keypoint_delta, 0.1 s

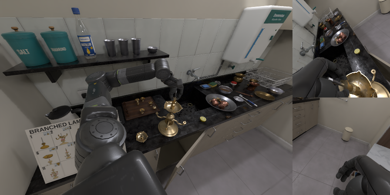R 487 443 -643, -9 94 32, 96 0 29, 19, tips 15 30 124, 23 64 125, 7 64 125, -10 40 66, -22 39 59. L 169 364 460, 0 100 0, -88 0 -47, 16, tips 16 -32 124, 24 -63 125, 6 -62 125, -10 -40 62, -21 -40 56. Base. Head 57 38. Camera 664, 0 62 79, 100 0 0

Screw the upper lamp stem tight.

Rt500500500i500499500m500500499r500500500l500499499 L499500501513500514491500483t501484494i498511497m500508497r500500497l500500499
